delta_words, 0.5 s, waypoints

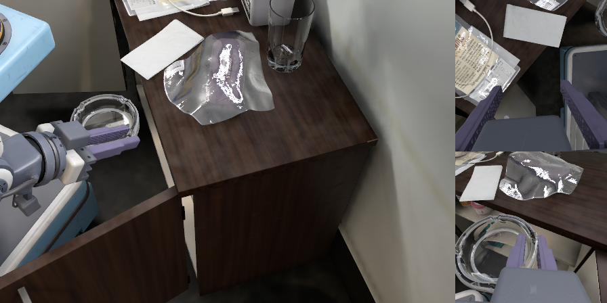R -136 664 499, 57 53 63, 68 11 -72, 14. L -163 516 751, 0 100 0, -45 0 -89, 80. Camera 1126, 2 81 58, 100 -3 0

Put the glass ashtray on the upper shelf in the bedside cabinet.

R right 82 down 151 away 43 cw 13 close 14 L right 0
